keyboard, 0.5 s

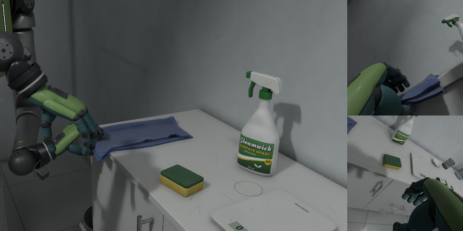R -195 340 710, 1 100 0, 98 -1 18, 50, tips 15 14 124, 21 79 125, 4 79 125, -12 80 122, -28 82 109. L -201 492 1062, 79 37 49, -31 93 -20, 33, tips 15 -21 125, 21 -69 126, 4 -67 126, -13 -69 122, -28 -70 109. Camera 497, 2 35 94, 100 -5 0

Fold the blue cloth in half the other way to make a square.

L> a3 r10 s1 x20 thumb 0 -8 0 index 0 10 0 middle 0 9 0 ring 0 9 0 little 1 8 0
